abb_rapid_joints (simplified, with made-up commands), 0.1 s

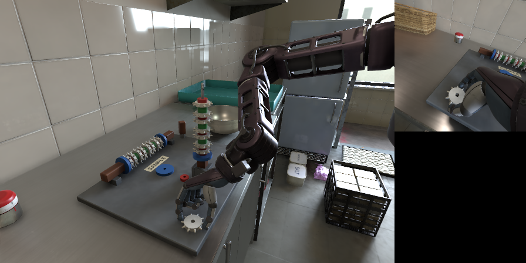R joints 81 17 -119 114 17 -63 139, 431 93 27, 1 45 -89, 100 -3 0, 29, tips 13 11 104, 13 68 105, 5 37 62, -9 34 55, -18 33 50. Torso joints 762. Base. Camera 284 401 372, 37 -84 -40, -92 -40 -1
MoveAbsJ [80.5,16.7,-119.4,114.3,17.0,-63.0,138.6], v10, fine, tool0;
g_MoveTo 28.7;
Set_thumb [12.8,10.9,104.2];
Set_index [12.8,67.7,105.3];
Set_middle [5.2,36.5,62.2];
Set_ring [-8.5,33.9,55.1];
Set_little [-18.1,32.9,50.0];
Set_torso [761.6];
Set_base [0.0,0.0,0.0];

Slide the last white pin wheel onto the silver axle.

g_MoveTo 21.9;
Set_thumb [12.8,15.9,104.2];
Set_index [12.8,62.7,105.3];
Set_middle [5.2,36.6,62.3];
Set_ring [-8.6,33.8,54.3];
Set_little [-17.9,32.9,50.0];
Set_base [0.1,0.2,0.0];
